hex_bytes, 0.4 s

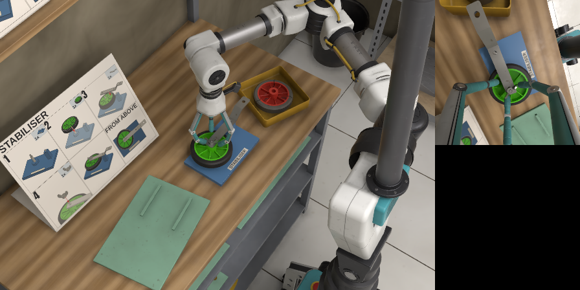R -19 1401 1019, 0 100 0, 4 0 -100, 43, tips 0 -29 200, 22 22 199, -21 12 198. Camera 2287, 0 82 58, 100 0 0

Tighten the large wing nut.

7DE80C7E27F97FF4739768007A97F683873581279D8EE82A
